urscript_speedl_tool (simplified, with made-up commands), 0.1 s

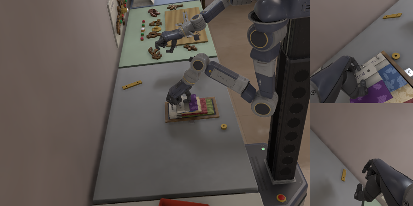R -69 781 1483, -55 84 -1, -81 -53 -25, 21, tips 16 21 107, 17 72 108, 7 44 74, -10 41 66, -22 39 60. L -5 871 1129, 7 100 0, 100 -7 -1, 17, tips 17 -24 107, 17 -68 108, 6 -45 63, -10 -43 56, -22 -42 51. Base. Camera 944, -8 60 80, 99 14 0

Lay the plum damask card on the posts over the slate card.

right: speedl(in_tool([0.000, 0.000, 0.000, 0.00, 0.00, 0.00]), a=5)
right: rq_move(197)
right: set_thumb([0.000, 0.000, 0.000])
right: set_index([0.000, 0.000, 0.000])
right: set_middle([0.000, 0.000, 0.000])
right: set_ring([0.000, 0.000, 0.000])
right: set_little([0.000, 0.000, 0.000])
left: speedl(in_tool([0.098, -0.081, 0.001, 0.11, 0.08, 0.05]), a=5)
left: rq_move(251)
left: set_thumb([0.000, 0.000, 0.000])
left: set_index([0.000, 0.000, 0.000])
left: set_middle([0.000, 0.000, 0.000])
left: set_ring([0.000, 0.000, 0.000])
left: set_little([0.000, 0.000, 0.000])
set_base([0.000, 0.000, 0.00])
